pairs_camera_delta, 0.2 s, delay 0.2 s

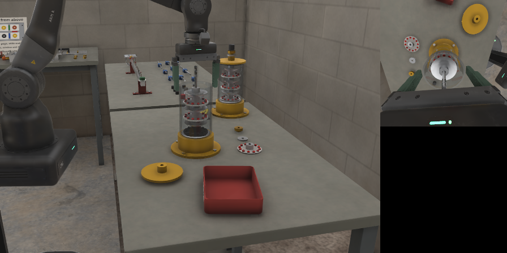R 17 -124 1143, 0 94 33, -94 12 -31, 110. Base. Camera 475, 0 -94 -34

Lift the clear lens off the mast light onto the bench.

position x=+0 y=+8 z=+3 rotation rx=+0.1 ry=+0.1 rz=-0.1 grip=-15 | base forward=+0 left=+0 turn_left=+0.0
